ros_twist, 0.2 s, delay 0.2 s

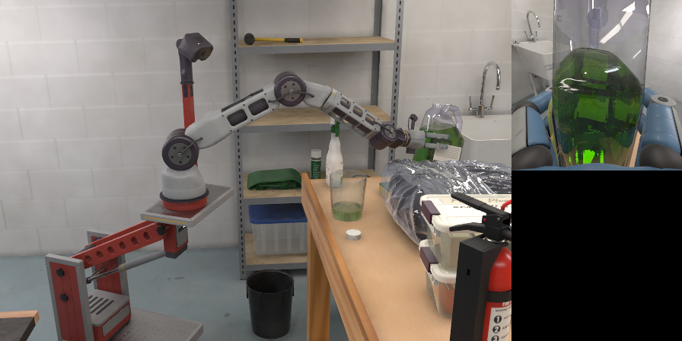R 1072 489 170, 66 73 -20, 75 -64 16, 79, tips 18 -50 146, 18 46 147, -18 43 146, -18 -52 145. Base. Camera 1203 -1556 702, -37 88 -31, 92 38 -2

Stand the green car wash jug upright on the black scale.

twist: {linear: {x: -0.007, y: 0.010, z: -0.032}, angular: {x: 0.21, y: -0.06, z: 0.00}}
gripper: {position: 0.065}
thumb: {thumb_x: 0.000, thumb_y: 0.000, thumb_z: 0.000}
index: {index_x: 0.000, index_y: 0.000, index_z: 0.000}
middle: {middle_x: 0.000, middle_y: 0.000, middle_z: 0.000}
ring: {ring_x: 0.000, ring_y: 0.000, ring_z: 0.000}
cmd_vel: {linear: {x: 0.000, y: 0.000}, angular: {z: 0.00}}
